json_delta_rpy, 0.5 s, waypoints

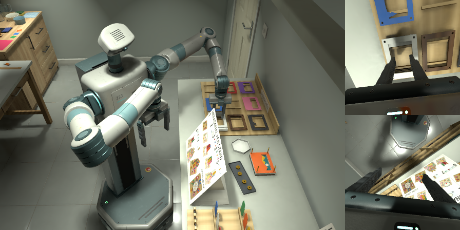R 359 -45 337, 0 0 -100, 0 100 0, 128. L 317 500 65, 0 0 -100, 71 71 0, 43. Base. Camera 1036 -586 1227, -54 52 -67, 71 71 -3

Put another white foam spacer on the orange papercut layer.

{"right": {"position": {"x": 0.5, "y": 0.1, "z": -0.2}, "rotation": {"roll": 0.1, "pitch": 0.0, "yaw": 0.0}}, "left": {"position": {"x": 0.3, "y": -3.0, "z": -14.2}}}
